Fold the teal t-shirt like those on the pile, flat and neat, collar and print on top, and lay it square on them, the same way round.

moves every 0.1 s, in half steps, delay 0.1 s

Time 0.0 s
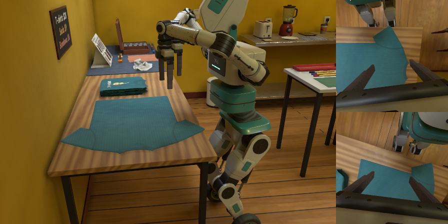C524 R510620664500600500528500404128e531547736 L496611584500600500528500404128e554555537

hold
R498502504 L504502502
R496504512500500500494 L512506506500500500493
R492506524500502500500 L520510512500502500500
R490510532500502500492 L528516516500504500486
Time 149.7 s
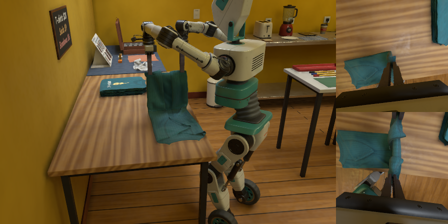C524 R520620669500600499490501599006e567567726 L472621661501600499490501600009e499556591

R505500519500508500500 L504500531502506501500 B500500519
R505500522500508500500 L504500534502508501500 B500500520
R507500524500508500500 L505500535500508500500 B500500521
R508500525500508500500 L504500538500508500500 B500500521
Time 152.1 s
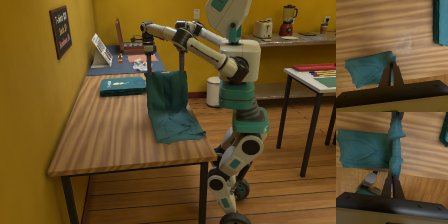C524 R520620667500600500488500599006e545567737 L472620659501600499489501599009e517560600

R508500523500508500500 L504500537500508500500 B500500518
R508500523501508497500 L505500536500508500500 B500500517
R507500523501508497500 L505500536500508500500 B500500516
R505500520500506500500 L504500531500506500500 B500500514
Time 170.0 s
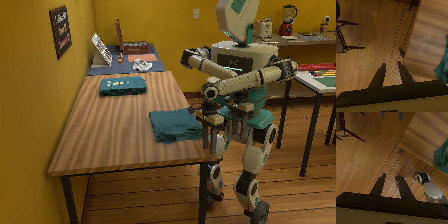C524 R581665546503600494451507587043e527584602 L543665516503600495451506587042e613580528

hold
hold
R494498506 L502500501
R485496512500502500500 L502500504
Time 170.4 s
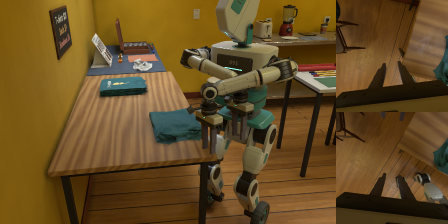C524 R581665546503600494452507587043e527584602 L542665517504600495451507587042e612580528

R476496518498504499500 L505498503500502500500
R470494524497506501503 L507498504
R461494532497508501500 L508498505502502501500
R453494536498508499505 L510498506502502501503
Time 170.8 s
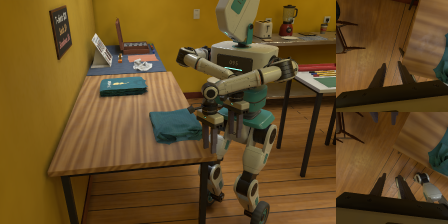C524 R576664550503600493454508588043e521582605 L543665517504600495452507588042e613580528

R445494541498510499500 L512498508500504500500
R441492543496510500500 L512498510500504500500
R441494543496510500500 L516496513502504501500
R440498542497510501504 L517496514502504501504
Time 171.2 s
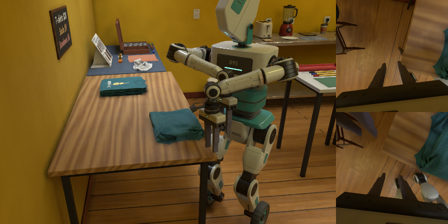C524 R566663557503599490460510591048e508578614 L545664519503600495454506589042e616579527

R438498541497510501500 L519498515502504501500
R438498541498510499500 L520496513501506498500
R435500542498512499500 L522496514501506498500
R432502542498512499503 L524496518502506501504
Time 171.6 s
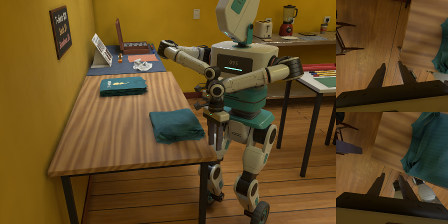C524 R551662567502599486468514594052e496577626 L550663522502600496458505590046e621577526

R430504543497512498500 L528496520502506501500
R426504545497512498500 L528494520503508499500
R424506544498512499500e462506580 L529494521503508499500
R428510542498512499504e469508578 L529494521502508501503
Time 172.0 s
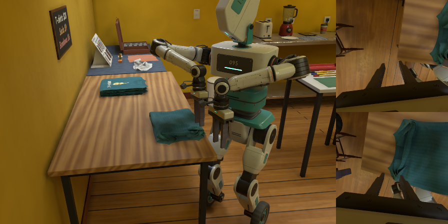C524 R538662576503599483476517596055e486578643 L555663526502600496461504592050e627576524

R433510533497512498500e477508573 L531496522502508501500
R439512525497512498500 L531496522503508499500
R450514515498510499500 L530496519503506499500
R461518506498508499500 L529494521503506499503
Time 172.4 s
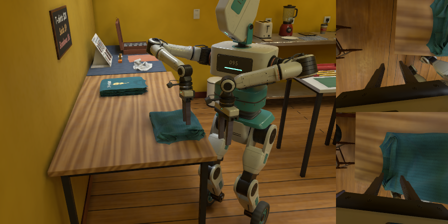C524 R521664584503598480486520597059e480580659 L562661531501600498468502595053e634574523

R472526499 L528496520502508501500
R478534498 L524496518502508501500
R485536497 L521496516503506499500
R488532497 L519496512
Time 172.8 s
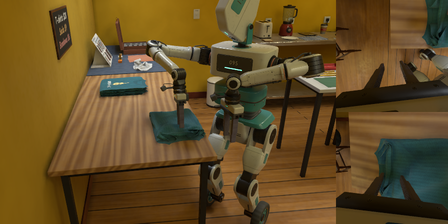C524 R514670585503598479490521597059e479584663 L568660535500600499473501596056e640574522

R492526497 L513498509501502498500e509494501
R495518497 L510500506500502500500e506494502
Le504496500
R500502500 L502500501
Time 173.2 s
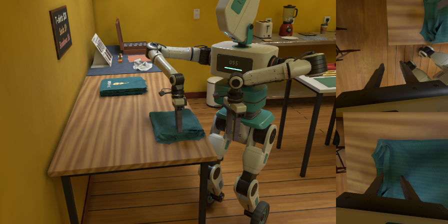C524 R512676584503598479489521597059e478587662 L571660538500600500475500597056e642573523

hold
hold
R499500497
R500500493
R501500487
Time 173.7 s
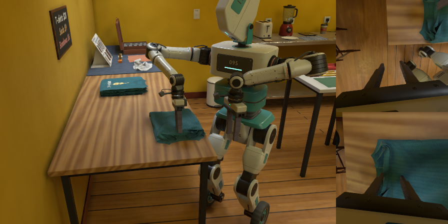C524 R512676584503598479489521597059e478587662 L571660538500600500475500597056e642572523

R503500481
R503500476
R503502473
R502502471
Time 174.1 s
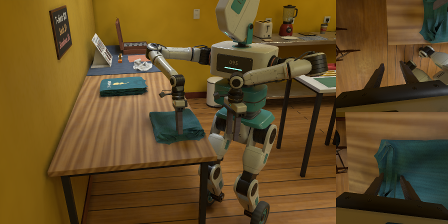C524 R513676580503598480489521597059e479587658 L571660538500600500475500597056e642572523

R503500469
R506500468
R505500470
R503500469
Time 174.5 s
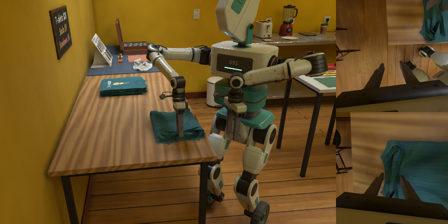C524 R513676575503598480490521597059e480588652 L571660538500600500475500597056e642572523

R504500467
R506500466
R507500467
R506500468
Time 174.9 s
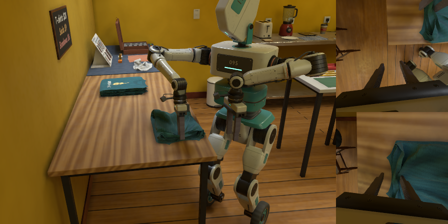C524 R515676567503598480489520597059e482588646 L571660538500600500475500597056e642572523

R502498471e512496474
R503498473
R502498475500500500500
R500492478503502499500 L500500500
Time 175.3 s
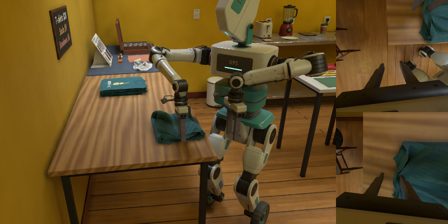C524 R515676561503598480489520597059e485588640 L571660538500600500475500597056e642572523

R496484481504502500500
R495476482506502502500
R495470485504502500500
R496470488504502500500
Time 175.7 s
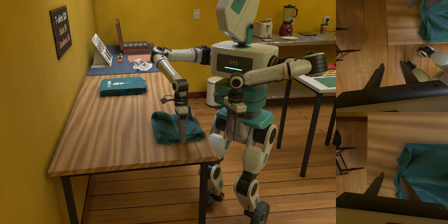C524 R515673556502599483491517598059e487587635 L571660538500600500475500597056e642572523

R495476492504500500500
R496482495503500499500
R496488495
R499494497
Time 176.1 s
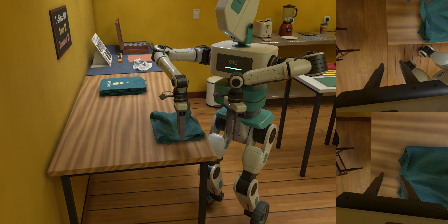C524 R514667554502599486491514599059e489585633 L571660538500600500475500597056e642572523

R500498500
hold
hold
R494500501502500501500 L493500507500502500500
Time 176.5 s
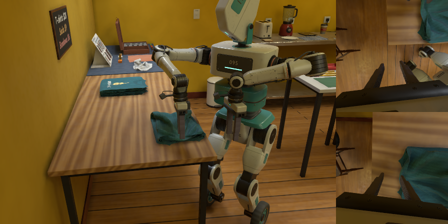C524 R514667554502599486491514599059e489585633 L571660538500600500475500597056e642572523

R489498502 L487500516500504500500
R481496504503500499500 L475502527500504500500
R473494504504502500500 L467502536500506500500
R470494507 L463502543500506500500
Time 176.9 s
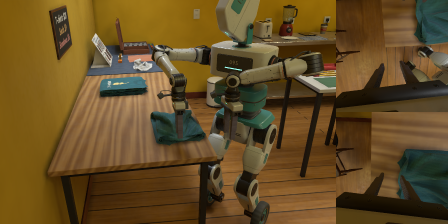C524 R511666554502599488491512599059e489585633 L567660542500600500478500598056e638572523

R470494507504500500500 L462504544498506499500
R469492508504500500500 L459502545498508499500
R469494508504500500500 L459502545499508502500
R467494507503502502500 L459502545499506502500e449494520
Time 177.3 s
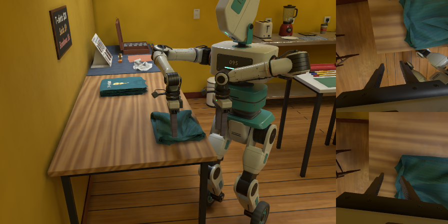C524 R504664556502600491492509599059e488585634 L559660552501600498483502599056e627572526

R468492506503502502500 L459502545500506500503e447494523
R470492507504500500500 L459502545500508500500
R470494507504500500500 L462504544499508502500
R470494507504502500500 L463504543499506502500
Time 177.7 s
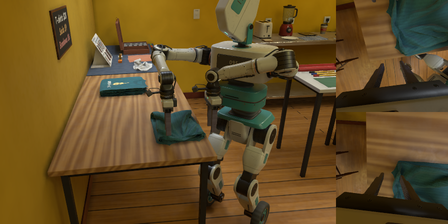C524 R497663557501600494492506600059e488585635 L550661562501600498489502599059e615571530

R472494506504502500500 L465502539500506500500
R479496503503500502500 L473500530500506500500
R486498503 L483502520
L492502509
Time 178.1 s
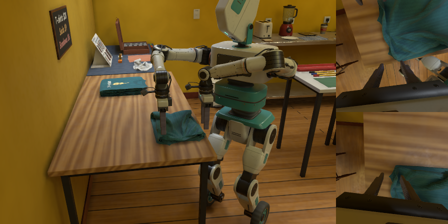C524 R492662558500600497493503600059e488585635 L543661569501600497493503600059e606572535

R497498501
hold
hold
R500502504 L498500503
R498502511503498499500 L496502509500498500500
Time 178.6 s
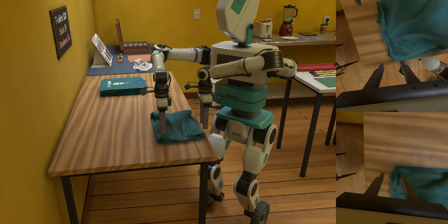C524 R491662559500600497493503600059e488584635 L543662570500600497493503600059e605572536

R498504518503496499500 L494504517500496500500
R497506524502494501500 L490506522502494501500
R495508530502494501500 L489508528504494500500
R497510531503492499500 L489510528504492500500
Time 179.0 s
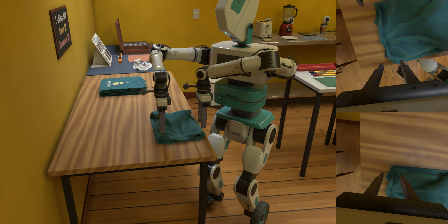C524 R491663563500600498490502599059e487584638 L541663574500600498490502599059e602572537

R495512530506492499500 L489512528503492499500
R496514528504490500497 L488514526502490501497
R497516524504490500500 L490514522503490502500
R497516519504492500500 L494516517504492500500
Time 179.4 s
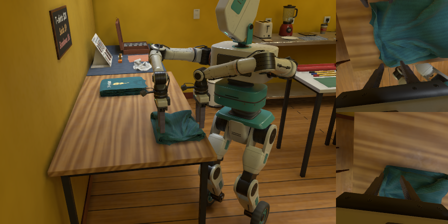C524 R490665569500600501483499598059e484585642 L539665580500600500483500599059e598574540

R497518515503494499500 L496518514503494499500
R497520512 L497520512
R496520509 L497520508
R498520506 L498520503
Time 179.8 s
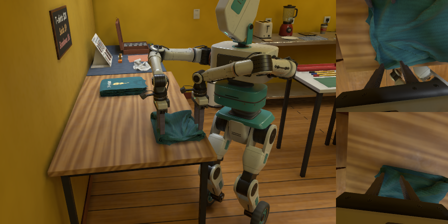C524 R489669573500600503479497598056e483587644 L538669583500600502479498598056e596576541

R499520502 L499520502
R500518500 L500518500
R500516496 L499516497
R502514494e504500491 L500514496
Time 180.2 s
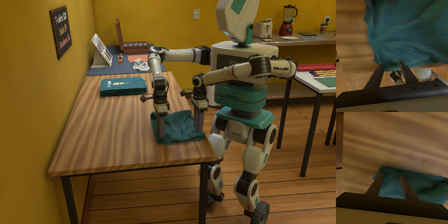C524 R489674573500600503479497598056e483589644 L537674583500600502479498598056e595579541

R502514494 L502514494
R503512492 L503512492
R502510489 L504510491
R501508491 L502508489
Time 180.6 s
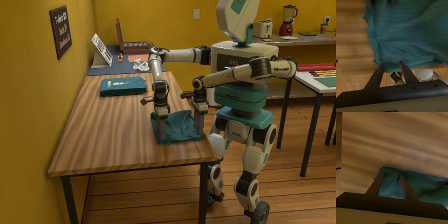C524 R489677571500600503479497598056e484589642 L538676582500600502479498598056e595580541

R503506492 L500506493
L500502496
L502502497
hold
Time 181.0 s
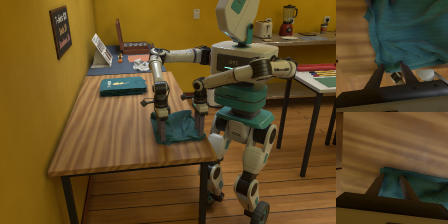C524 R490677570500600503479497598056e484590641 L538677581500600502479498598056e595581540

hold
R499500497
hold
hold
hold
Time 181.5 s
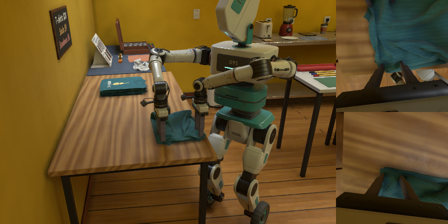C524 R489677570500600503479497598056e484590640 L538677580500600502479498598056e596581540

R500502500
R500504500 L498504499
R500504500 L498506499
R500504500 L500508500
R500504500 L500508500
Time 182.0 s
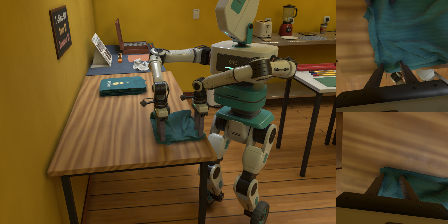C524 R489678570500600503479497598056e484591640 L538678580500600502479498598056e595581540

R500504500 L500508500
R500504500
R500504500
R499504502500500500497 L500506500500500500497
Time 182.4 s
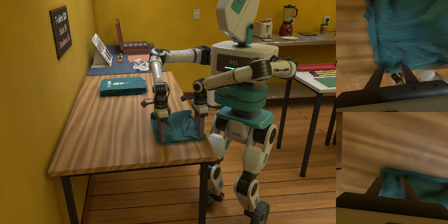C524 R490678570500600503479497598056e484591640 L538679581500600502479498598056e595582540

R499506502
R498506503500500500493 L501508503500500500493
L500506504
R500504504500500500496 L501506503500500500497
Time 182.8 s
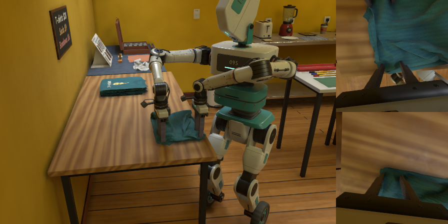C524 R489679570500600502479498598051e484591641 L538679581499600502479498598050e595582540

R500506504 L501508503
R498506503500500500496 L501508503500500500496
R498506506 L500506504
R500506504501500498497 L500506504499500497496
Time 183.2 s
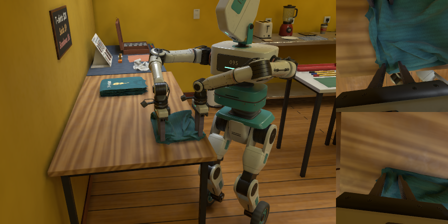C524 R489679571500600502479498598044e484591641 L538679581499600502479497598044e595582540

R500508504 L501506506
R498508506502500501496 L500506504500500500497
L500508504
R498508506500500500496 L500508504500500500495
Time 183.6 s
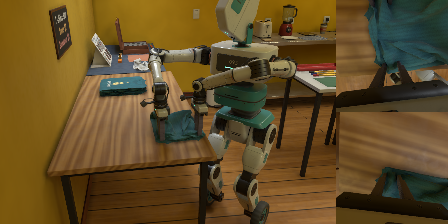C524 R489679572500600502479498598038e484591642 L538679582499600502479498598039e594582541

R498508506501500498500 L501506506
R498508506501500498496 L501506506501500498497
R498508506
R498508506502500501496 L500506504500500500496
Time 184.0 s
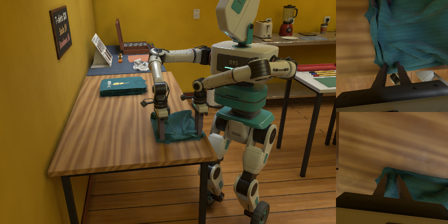C524 R489679572500600502479498598032e483591643 L537679583499600502479498598032e594582541

R497508508 L500506507
R498508506501500498496 L501508506501500498496
R497510508501500498500 L501506506
R498510506502500501496 L500506507501500498495
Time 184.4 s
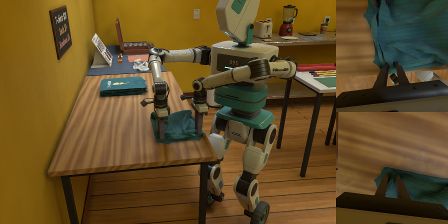C524 R489679573500600502479498598026e483591643 L537679583499600502479498598026e594582541

R497508508
R497510508503500499496 L498508506500500500496
R497510508 L500506507
R497510508501500498495 L500506507501502498496
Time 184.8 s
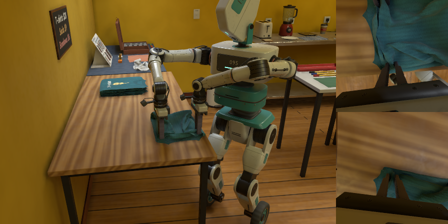C524 R489679573500600502479498598020e483591644 L537679584499600502479498598020e593582542

L500506507
R497510508502500501496 L500506507500500500495
R499510509 L500506507
R499510509503500499493 L500506507503500499493
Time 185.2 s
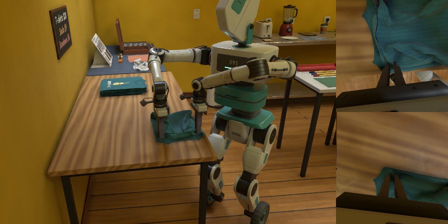C524 R489679574500600502479498598014e482591645 L537679585499600501479498598014e593582542

R497510508
L501508506
R498508506
hold
hold
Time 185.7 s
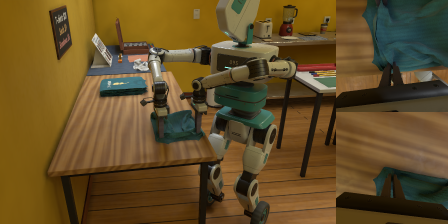C524 R489679575500600502479498598007e482591645 L537679585499600502479498598007e593582542

hold
R500510504
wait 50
R498502499500500500500 L498500499500500500500
hold
hold
L501504503
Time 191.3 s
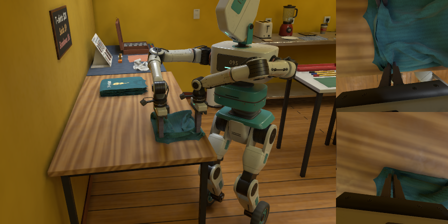C524 R488678574500600502479498598007e482590645 L537678585499600502479498598007e593582542

hold
R500500500 L500500500
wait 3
R500500500 L500500500
hold
hold
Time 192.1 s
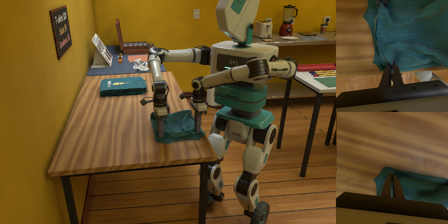C524 R488678574500600502479498598006e482590645 L537678585499600502479498598007e593581542

hold
R500502500500500500507 L500502500500500500507
R499506502 L501506503
R498512506 L503512507
R498512506 L503512507501502498500
R500510504503500499500
